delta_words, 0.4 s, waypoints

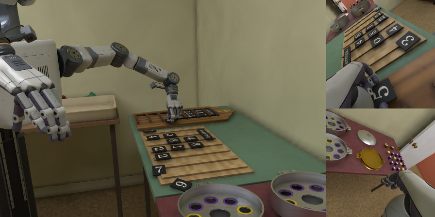R -233 165 543, 0 100 0, 90 0 -43, 96, tips 15 -12 123, 21 106 124, 4 106 125, -13 107 122, -28 104 102. L 15 462 1544, -10 99 -2, -19 0 98, 26, tips 16 -19 107, 16 -75 108, 6 -45 64, -10 -42 57, -22 -41 52. Base. Camera 488, -1 25 97, 100 5 0

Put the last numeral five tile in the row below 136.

R right 0 L left 1 down 12 away 1 tipaway 0 close 15t500497499i501505499m500500500r500500500l501501501 B500500500
